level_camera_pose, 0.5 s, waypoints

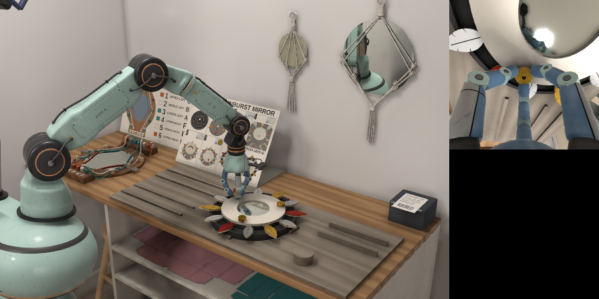R 27 882 1747, 0 100 0, -80 0 -60, 22, tips 0 -19 146, 16 10 147, -17 9 147. Base. Camera 950, -1 38 92, 100 2 0
R507720687500600500420500440022t500500500i500500500m500500500 B500500500

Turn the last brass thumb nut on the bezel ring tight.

R507721687500600500509500400030t500496500i504501500m497502500
